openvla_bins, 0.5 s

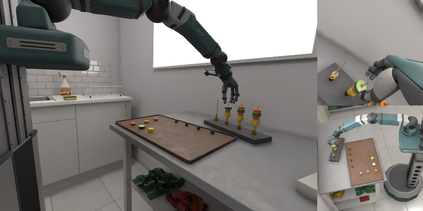R 378 -25 802, -2 99 16, 91 -5 41, 39, tips 15 20 125, 24 74 126, 7 74 126. Base. Camera 257, 2 -99 -16

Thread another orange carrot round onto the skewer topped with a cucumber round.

70 101 131 128 118 126 71 129 135 127 128 123 127 128 124 127 128 128 128
